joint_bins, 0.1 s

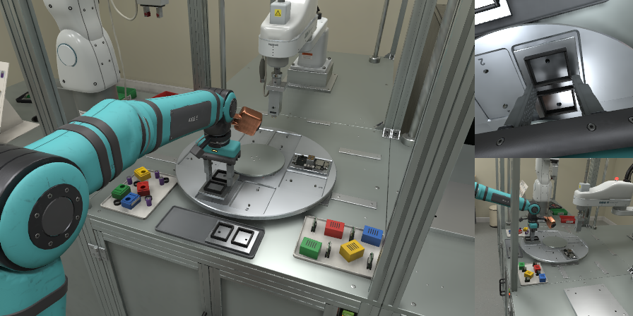R joints 20 14 92 0 73 1, 749 -254 67, 0 0 -100, 36 93 0, 52. Base. Camera -47 -308 647, 84 0 -54, 0 -100 0

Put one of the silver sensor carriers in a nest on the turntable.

128 128 129 128 127 128 92 128 128 128
